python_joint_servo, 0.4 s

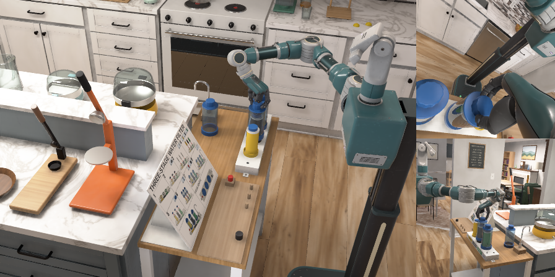R joints 96 66 -99 88 120 -113 -132, 420 -343 1092, 0 2 -100, -93 37 1, 34, tips 14 21 124, 24 70 125, 7 71 125, -10 43 56, -22 42 51. Torso joints 791. Base. Camera 415 1377 2185, 10 -79 -60, -99 -14 2
arm.servo_j([1.680, 1.148, -1.729, 1.535, 2.099, -1.968, -2.301])
arm.gripper.move(0.034)
arm.move_thumb(0.014, 0.021, 0.124)
arm.move_index(0.024, 0.070, 0.125)
arm.move_middle(0.007, 0.071, 0.125)
arm.move_ring(-0.010, 0.043, 0.056)
arm.move_little(-0.022, 0.042, 0.051)
torso.move(0.791)
base.move(0.000, 0.000, 0.000)

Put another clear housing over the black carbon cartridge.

arm.servo_j([1.665, 1.191, -1.714, 1.536, 2.143, -1.893, -2.165])
arm.gripper.move(0.020)
arm.move_thumb(0.017, 0.043, 0.119)
arm.move_index(0.022, 0.059, 0.122)
arm.move_middle(0.006, 0.060, 0.121)
arm.move_ring(-0.010, 0.044, 0.056)
arm.move_little(-0.021, 0.042, 0.051)
